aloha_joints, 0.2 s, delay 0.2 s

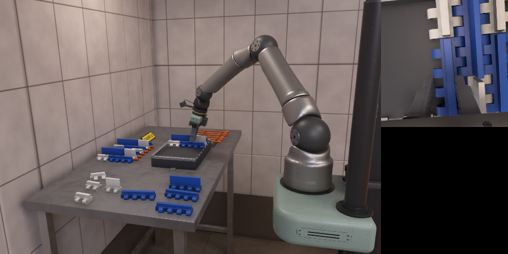R joints 60 42 25 89 -10 40 -35, 514 -399 85, 26 -1 -97, -2 -100 0, 28. Torso joints 532. Base. Camera 149 1017 507, 25 -94 -24, -97 -25 -2
[1.051, 0.739, 0.428, 1.558, -0.176, 0.701, -0.609, 0.26, 0.532, 0.000, 0.000, 0.000]

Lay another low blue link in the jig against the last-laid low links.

[1.009, 0.567, 0.462, 1.831, -0.177, 0.581, -0.468, 0.26, 0.531, 0.000, 0.000, 0.000]
